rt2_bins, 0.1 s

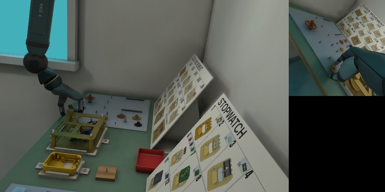R 472 -92 820, 0 0 -100, 97 -25 0, 19, tips 15 24 124, 15 72 125, 6 43 74. Base. Camera 258 -950 1230, 49 80 -33, 87 -49 10

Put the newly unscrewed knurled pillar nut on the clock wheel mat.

0 128 128 136 128 128 128 208 128 128 128 128 128 128 128 128 128 128 128 128
